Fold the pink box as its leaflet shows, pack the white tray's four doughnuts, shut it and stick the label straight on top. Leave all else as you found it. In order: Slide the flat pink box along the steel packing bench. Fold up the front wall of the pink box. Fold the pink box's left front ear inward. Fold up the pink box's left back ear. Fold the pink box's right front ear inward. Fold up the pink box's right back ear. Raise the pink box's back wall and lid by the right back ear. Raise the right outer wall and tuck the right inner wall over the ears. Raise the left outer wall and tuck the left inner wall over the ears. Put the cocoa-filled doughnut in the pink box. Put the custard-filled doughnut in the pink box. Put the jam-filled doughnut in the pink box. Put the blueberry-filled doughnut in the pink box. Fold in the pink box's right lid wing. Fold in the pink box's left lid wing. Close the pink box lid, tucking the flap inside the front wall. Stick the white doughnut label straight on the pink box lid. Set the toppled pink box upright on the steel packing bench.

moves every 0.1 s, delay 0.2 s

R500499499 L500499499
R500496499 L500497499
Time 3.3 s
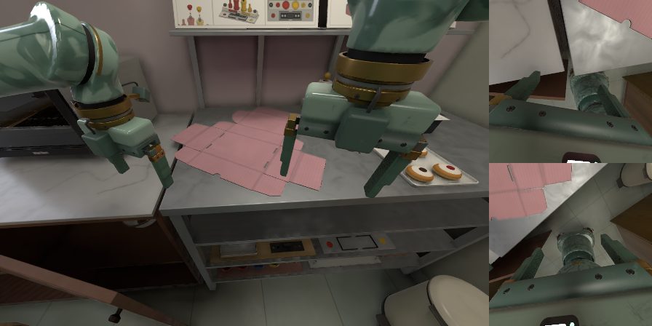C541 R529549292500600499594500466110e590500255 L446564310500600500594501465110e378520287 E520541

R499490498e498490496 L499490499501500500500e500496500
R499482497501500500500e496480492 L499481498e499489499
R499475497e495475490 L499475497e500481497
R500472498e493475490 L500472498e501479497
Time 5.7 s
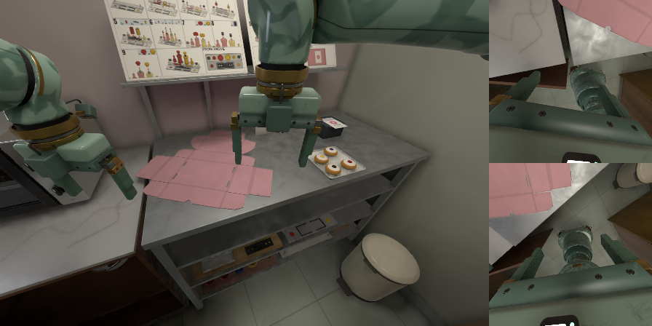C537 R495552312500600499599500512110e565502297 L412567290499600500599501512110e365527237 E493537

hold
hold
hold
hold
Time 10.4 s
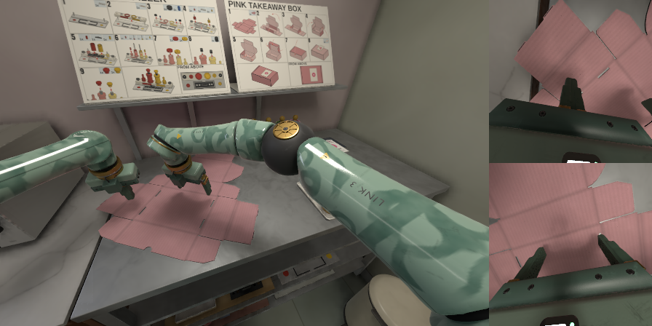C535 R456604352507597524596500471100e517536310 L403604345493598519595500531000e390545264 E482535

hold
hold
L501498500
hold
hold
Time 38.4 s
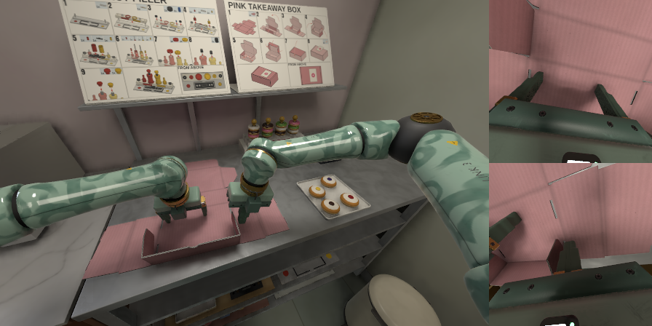C535 R501606326482598496596518523000e580534317 L453611332493597525597501523099e400548272 E482535

R507505552502500489500e473493506
R501507554503500489500
R498508555503500489500
R497508551503500490500
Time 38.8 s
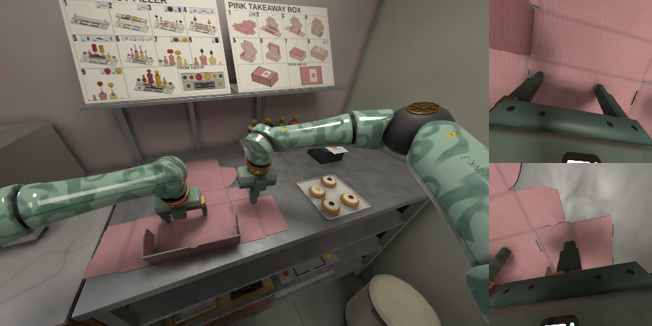C535 R506608347497600499597503523000e570532319 L453611332493597525597501523099e400548272 E482535

R498510532503500494500
R498512511
R499509503501500499500
hold
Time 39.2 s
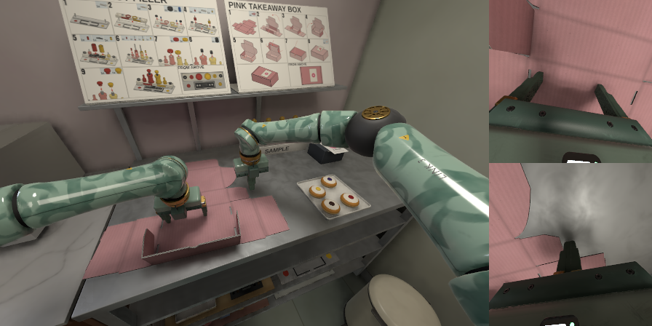C535 R506612361507600501597493523000e558534321 L453611332493597525597501523099e400548272 E482535

hold
hold
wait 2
R499501502
hold
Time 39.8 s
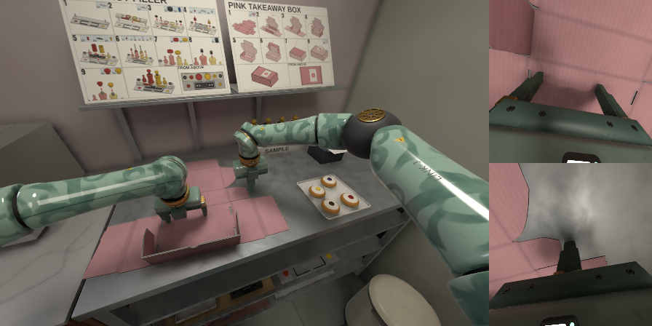C535 R506613361507600502597493523000e558535321 L453611332493597525597501523099e400548272 E482535

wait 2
R499501501
R499503501
R500505501
R500506501
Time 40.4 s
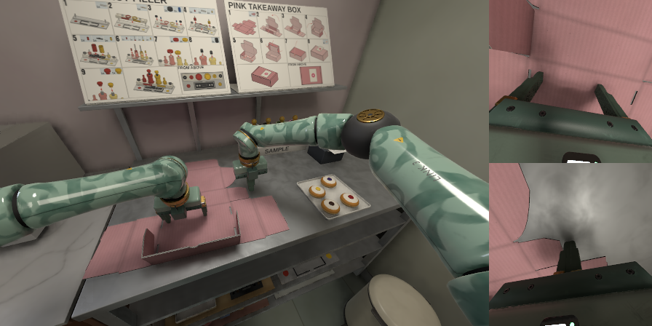C535 R505613362507600502597493523000e557535321 L453611332493597525597501523099e400548272 E482535

R500506501
R500501501
hold
hold
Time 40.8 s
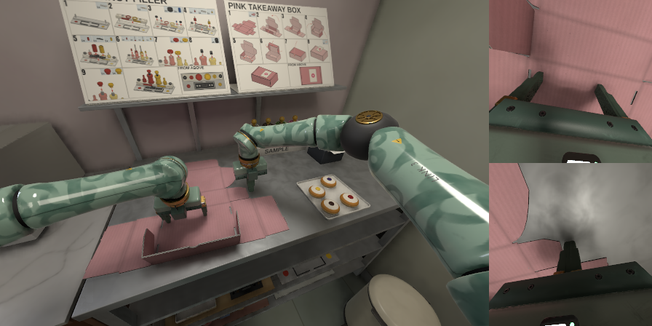C535 R505614362507600502597493523000e557536321 L453611332493597525597501523099e400548272 E482535

hold
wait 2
R499501500 L500514499
R498500500
R496500500
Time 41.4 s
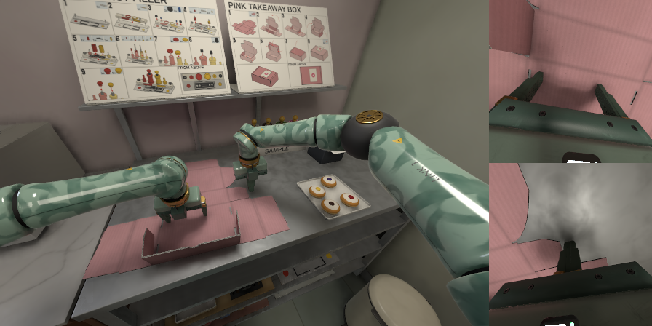C535 R505614361507600502597493523000e557536321 L453611332493597525597501523099e400548272 E482535

R495500500
R495501500
R495501500
R500501501
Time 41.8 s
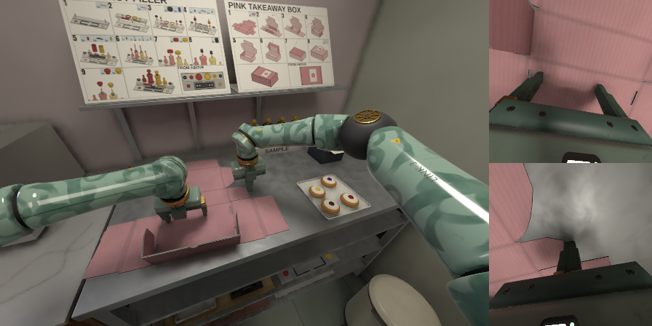C535 R504613361507600502597492523000e556536321 L453611332493597525597501523099e400548272 E482535

R500501501
hold
hold
hold
hold
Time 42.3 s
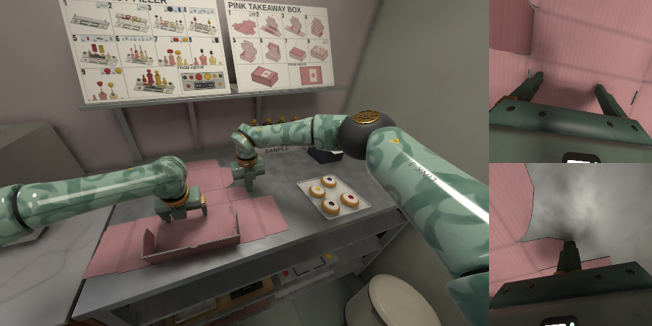C535 R504613361507600502597492523000e556536321 L453611332493597525597501523099e400548272 E482535

hold
R497501500
R495501500
R495499500
R495495500
R494489499499500503500
R491484499498500506500
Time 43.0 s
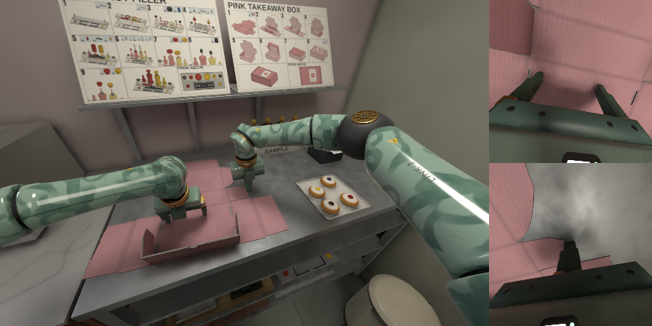C535 R503613361508600502597492523000e555535321 L452611331493597525597501523099e400548272 E482535

R486482497497500511500
R480481495496500516500
R472485493495499519500
R464492491495499518500
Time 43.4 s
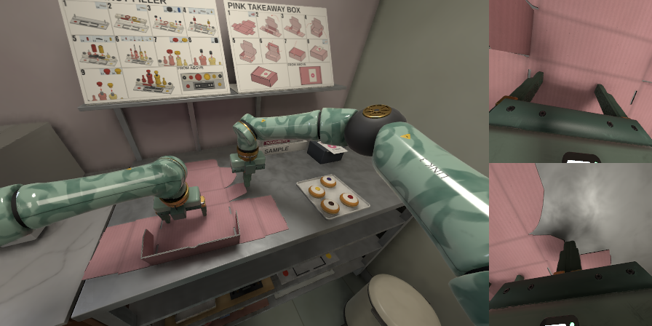C535 R499604361494600499597506522000e560533321 L452611332493597525597501524099e400548272 E482535

R457500489496499511500
R460499492
R465507492
R468517493500500501500 L499513500
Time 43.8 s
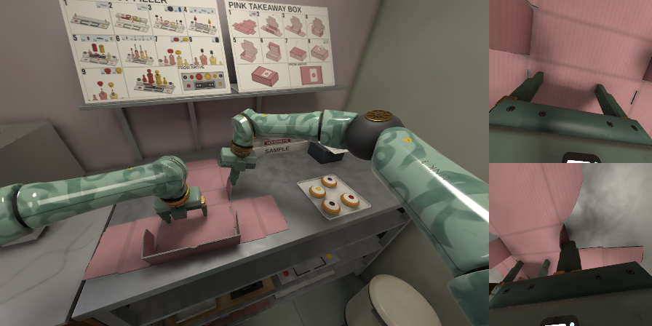C535 R484601356478597494595523522000e556536321 L453611331493597525597501524099e400548272 E482535

R469522494
R470519495
R481512496
R494504499
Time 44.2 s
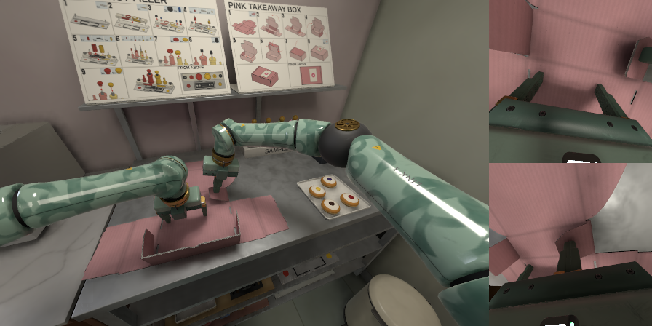C535 R469610353477597494595524522000e544541320 L453611331493597525597500524099e401548272 E482535

hold
hold
hold
hold
hold
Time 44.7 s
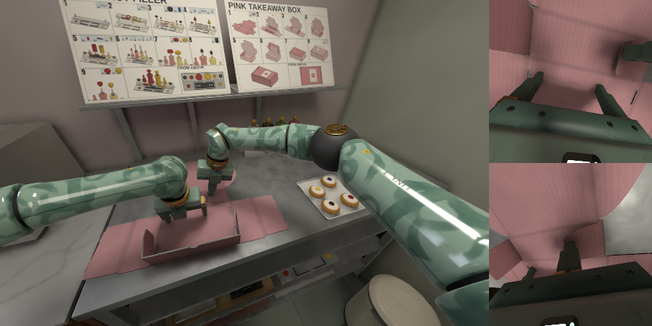C535 R469610353477597495594524522000e543542320 L453611331493597525597501524099e400548273 E482535

R500502502
hold
hold
hold
R502499501500500499540
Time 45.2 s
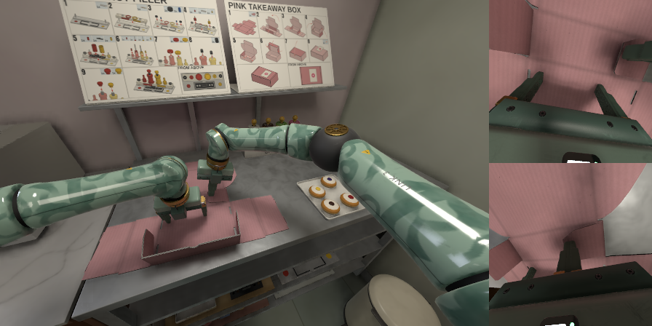C535 R469610353477597495594524522000e543542320 L453611331493597525597501524099e400548273 E482535

R503496502500500498540
R504491503501500497527
R505488503501500495500
R511488506501500493500
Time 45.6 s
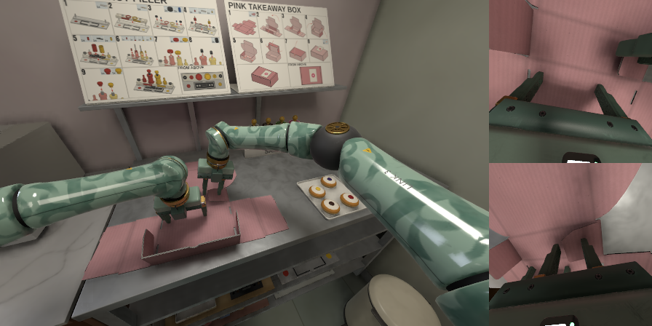C535 R470608353479598495595521522042e543540320 L453611331493597525597501524099e400548272 E482535

R518489509502500490497
R522495510503500490497
R523501510502500491497 L500513500
R520505508501500493500
